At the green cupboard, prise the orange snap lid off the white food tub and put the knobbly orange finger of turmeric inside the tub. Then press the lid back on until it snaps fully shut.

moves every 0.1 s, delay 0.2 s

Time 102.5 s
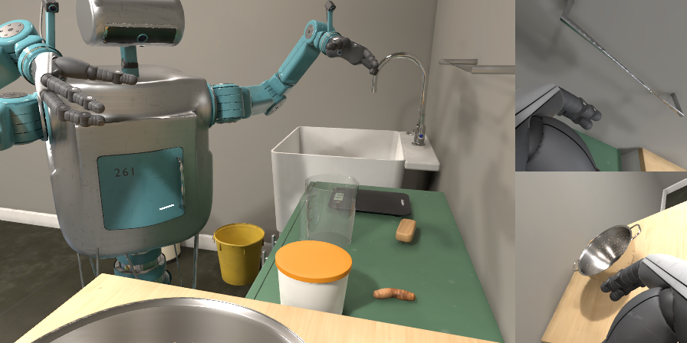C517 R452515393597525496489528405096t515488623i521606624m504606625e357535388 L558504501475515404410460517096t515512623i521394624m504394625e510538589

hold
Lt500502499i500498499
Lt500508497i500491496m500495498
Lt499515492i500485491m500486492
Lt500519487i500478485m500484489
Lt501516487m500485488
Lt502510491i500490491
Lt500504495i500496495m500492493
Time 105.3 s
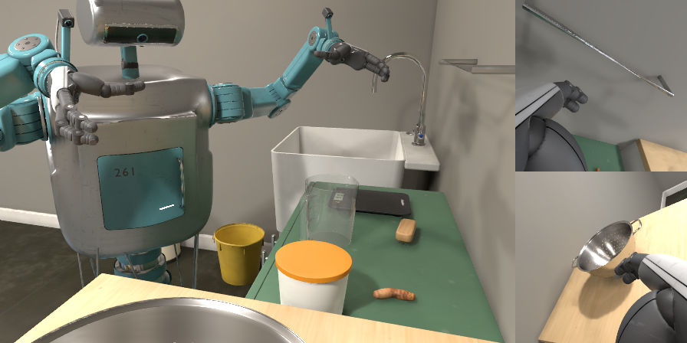C517 R457521395597525494488526404096t515464606i521630607m504630608e362538387 L556510492466524409408474528096t515537606i521370607m504370608e515541587

R514518504498501501500 L493515475503512486500
R514518504498501501500 L493515474504512486500
R513518504498501500500 L493515474504512486500
R513518504498501500500 L493515474504512486500
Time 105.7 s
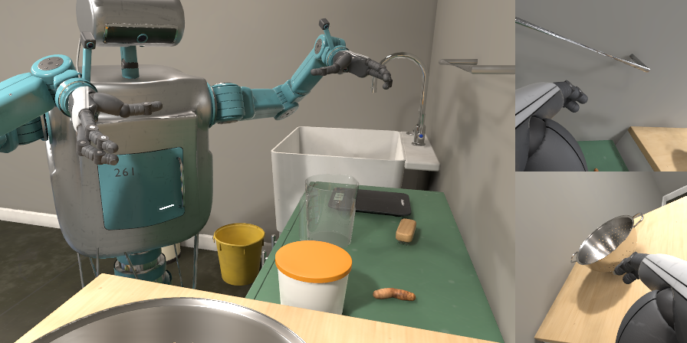C517 R462528396596526492486523404096t515464606i521630607m504630608e368542387 L552517482456537418411492544096t515537606i521370607m504370608e521542583

R513518504 L492515474503511486500
R514518504498501501500 L492515474503511486500
R514518504498501501500 L492515474504512486500
R513517504498502501500 L492515474504512486500
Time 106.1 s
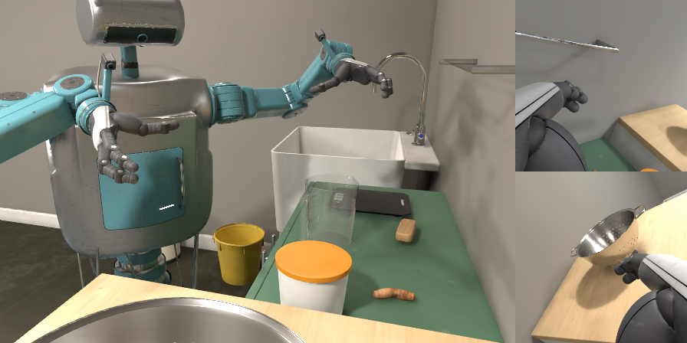C517 R468536398596526490485520403096t515464606i521630607m504630608e374546387 L549524471452551429420507559096t515537606i521370607m504370608e529540577

R513518504e513501501 L492515474503512486500
R514518505498501500500e510483498 L492515474503512486500
R514517504498501500500e510465496 L492515474503512486500
R513517504498501501500e513459497 L492515475504511486500
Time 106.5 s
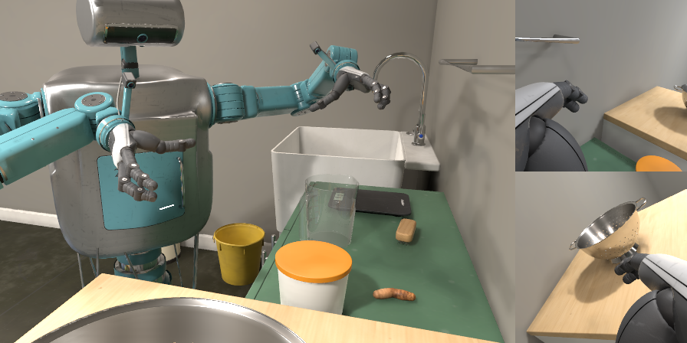C517 R474544400595528487482517403096t515464606i521630607m504630608e380549388 L545531460452565441435519573096t515537606i521370607m504370608e536537570

R513518504e518461501 L491515474504511486500
R513518504499501501500e522466504 L491515474503512486500
R513518503498501501500e523472506 L491515474503512486500
R513518504498501502500e525478508 L491515474503512486500
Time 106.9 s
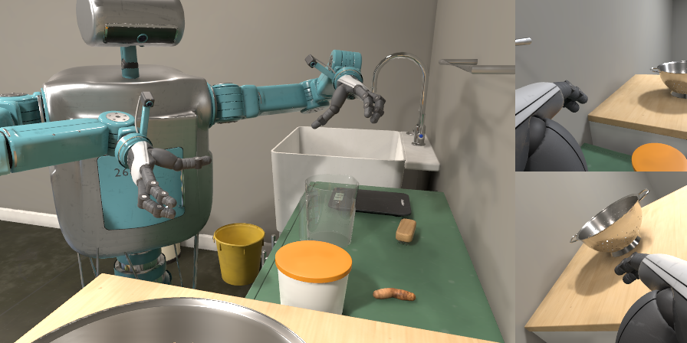C517 R480551401595527485481514403096t515464606i521630607m504630608e386534387 L542538449458577453453526584096t515537606i521370607m504370608e544534560

R513517504498501502500e525483509 L491516474504512486500
R513517504498501501500e526488510 L491516474504511486500
R513517504498501501500e525492510 L491515474503511485500
R513518504499501501500e524496510 L491515475503512485500
